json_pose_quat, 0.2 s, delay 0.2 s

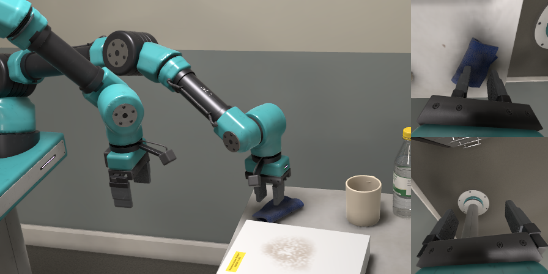R 573 -210 925, 0 0 -100, 0 -100 0, 94. L 818 16 799, 4 -1 -100, -97 24 -4, 35. Camera 1155 -1371 1643, -30 85 -43, 95 29 -8
{"right": {"position": [0.573, -0.210, 0.925], "rotation": [0.000, -1.000, 0.000, 0.000], "gripper": 0.094}, "left": {"position": [0.818, 0.016, 0.799], "rotation": [0.011, -0.614, 0.789, -0.016], "gripper": 0.035}}

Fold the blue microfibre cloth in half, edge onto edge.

{"left": {"position": [0.807, 0.019, 0.782], "rotation": [0.009, -0.588, 0.809, -0.012]}}
